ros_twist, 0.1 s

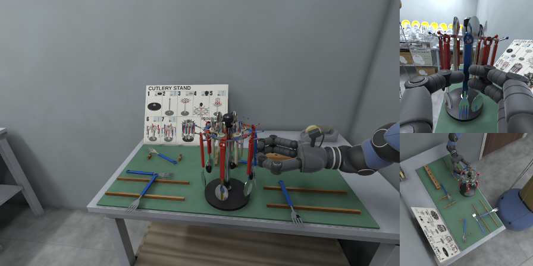R 598 -390 179, 9 100 -3, 100 -9 0, 6, tips 0 -15 158, 15 13 161, -15 14 160. Base. Camera 76 -320 504, 88 16 -44, 15 -99 -5

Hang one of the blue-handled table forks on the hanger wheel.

twist: {linear: {x: 0.028, y: -0.001, z: 0.003}, angular: {x: 0.03, y: 0.00, z: 0.33}}
gripper: {position: 0.000}
thumb: {thumb_x: 0.000, thumb_y: 0.000, thumb_z: 0.000}
index: {index_x: 0.000, index_y: 0.000, index_z: 0.000}
middle: {middle_x: 0.000, middle_y: 0.000, middle_z: 0.000}
cmd_vel: {linear: {x: 0.000, y: 0.000}, angular: {z: 0.00}}
